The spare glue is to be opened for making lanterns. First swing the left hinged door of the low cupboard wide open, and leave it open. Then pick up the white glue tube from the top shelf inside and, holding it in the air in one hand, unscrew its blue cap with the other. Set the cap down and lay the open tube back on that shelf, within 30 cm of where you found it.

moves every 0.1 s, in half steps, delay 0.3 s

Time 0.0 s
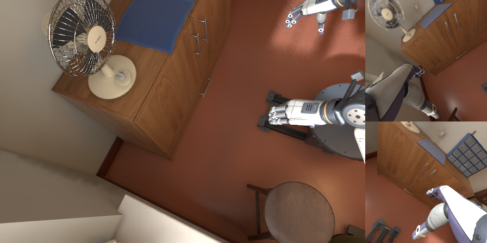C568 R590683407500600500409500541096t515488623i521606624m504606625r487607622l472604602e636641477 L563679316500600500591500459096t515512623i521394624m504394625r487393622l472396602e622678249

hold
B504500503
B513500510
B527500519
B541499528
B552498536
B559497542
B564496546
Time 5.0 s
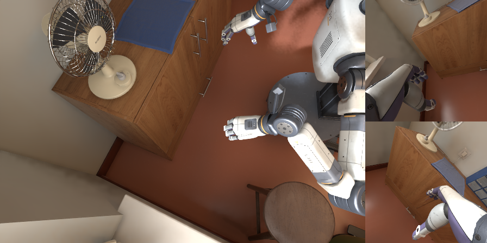C568 R531689407500600500401500512096t515488623i521606624m504606625r487607622l472604602e557650486 L524702321496599516600505494055t515489624i521419626m504418625r488418622l473419610e602697258

R508476517e521476516 L465526572525490507500t500497500e447552525
R507480514 L462528588528490506500t500498499i500504499
R503488508 L463532597530490507500t501490498i500506499m500503499
L466532599530490507500t500499500i500499500m499500500
L474532598529490509500m500499500
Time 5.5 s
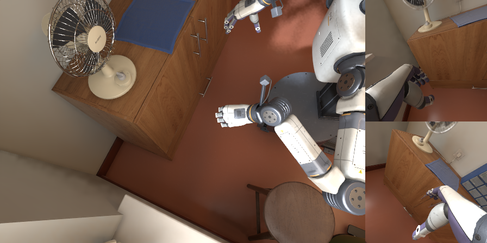C568 R534681412500600500401500512096t515488623i521606624m504606625r487607622l472604602e563643492 L516708339489593535599511503036t515479624i521429626m504428625r488428622l472426609e595692259

L480532598532488508500
L485532601532488508500i500499500
L492530601533488508500t500501500
L497526599535488509500
L500524598535486509500
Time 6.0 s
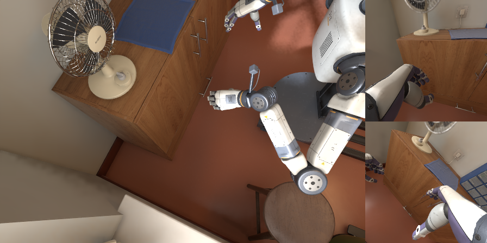C568 R534680413500600500401500512096t515488623i521606624m504606625r487607622l472604602e564642493 L508716367479578558598514517034t515477624i521429625m504428625r488428622l473426609e579723279

L501520590535486509500
L500518588535486509500
L497516580535486509500e540566592
L493516580537486510500e543560594
L486518575537488510500e549552596
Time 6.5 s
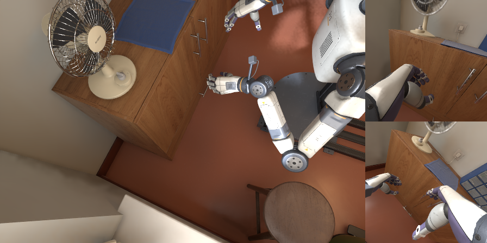C568 R534680413500600500401500512096t515488623i521606624m504606625r487607622l472604602e564642493 L507720389468558574594514530034t515478624i521429625m504428625r488428622l473426609e580741298

L482520573538488508500e554548603
L482520569536486507500e549536596
L482522569536486507500e537524584
L480522568535486509500e525514575
L476522568535486509500e515508575
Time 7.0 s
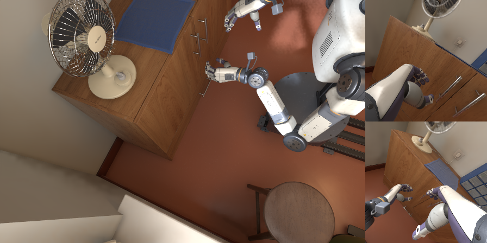C568 R534680413500600500401500512096t515488623i521606624m504606625r487607622l472604602e564642493 L504723409456530584589509544034t515478624i521429625m504428625r488428622l473426609e591755322

L465518574530490507500e501500581
L453514575522492505500e477492580
L449506565512496503500e450482552
L453504551e433476522
R500500500 L462498536e432476505
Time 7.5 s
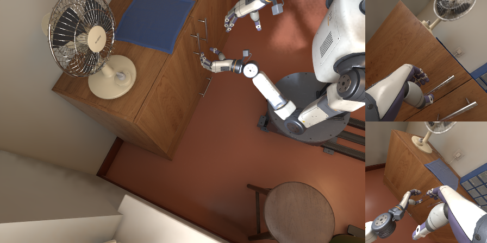C568 R534680413500600500401500512096t515488623i521606624m504606625r487607622l472604602e564642493 L497727426446503584584501554034t515478624i521429625m504428625r488428622l473426609e596758342

L473500525e448480499
L485500513e470488499
L494500504e487494499
hold
hold
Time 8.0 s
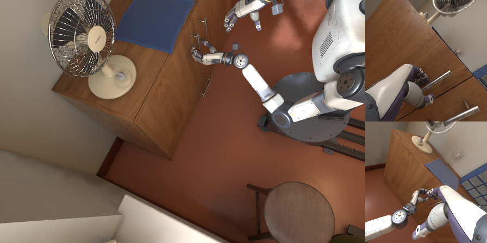C568 R534680413500600500401500512096t515488623i521606624m504606625r487607622l472604602e564642493 L487728437445500583583500555034t515478624i521429625m504428625r488428622l473426609e582753349

L500500500t500499500i500501500m500501500r500501500l500501500
Lt500495500i500505500m500505500r500505500l500505500
Lr500505500
Lt500496500i500505500m500505500r500505500l500505500
Lt500496500i500505500m500505500r500505500l500505500
Li500505500m500505500r500505500l500505500
Lt500496500i500505500m500505500r500505500l500506500
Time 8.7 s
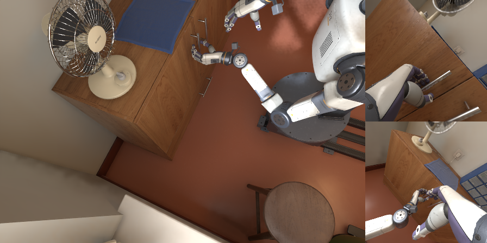C568 R534680413500600500401500512096t515488623i521606624m504606625r487607622l472604602e564642493 L487728437445500583583500555027t515474624i521432625m504432625r488432622l472430609e581753349

Lt500496500i500505500m500505500r500505500l500506500
Lt500496500i500505500m500505500r500505500l500506500
Lt500496500i500505500m500505500r500505500l500506500
Lt500496500i500506500m500505500r500505500l500506500
Lt500496500i500506500m500505500r500505500l501505500
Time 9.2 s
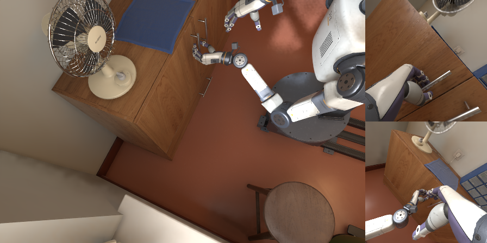C568 R534680413500600500401500512096t515488623i521606624m504606625r487607622l472604602e564642493 L487728437445500583583500555014t515469624i521440625m504440625r488440622l472438609e581753349

Lt500496500i500505500m500505500r500504500l501501500
hold
Lt501487495i499508496m500503498r500505500l500503499
Lt503474488i498515492m500505496l500503499
Lt504466482i498519490m501507495l501503499
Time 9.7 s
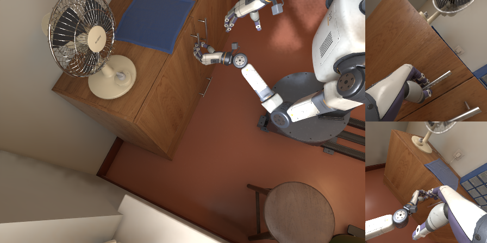C568 R534680413500600500401500512096t515488623i521606624m504606625r487607622l472604602e564642493 L487728437445500583583500555001t515464625i521447626m504448626r487448622l472444610e581753349

L504500495t504469484i500517492r501507497l502504499
L511500490501502498500i501518492l502505498
L523500482501504498500i499518491
L532500477501508498500
L542500471501510498500i499519491
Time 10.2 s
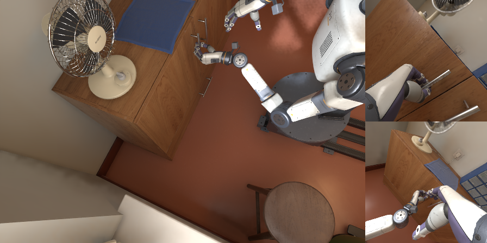C568 R534680413500600500401500512096t515488623i521606624m504606625r487607622l472604602e564642493 L487728437445500584584501555000t515459623i521450625m505452622r487452622l472444610e582753348

L550500463501512498500t505470484r502506497e517508433
L560500455501514498500e521506419
L565500448501516498500i499519490l502504499e524502408
L571500440501518498500e530498399
L574500433501520498500l502504499e533490388
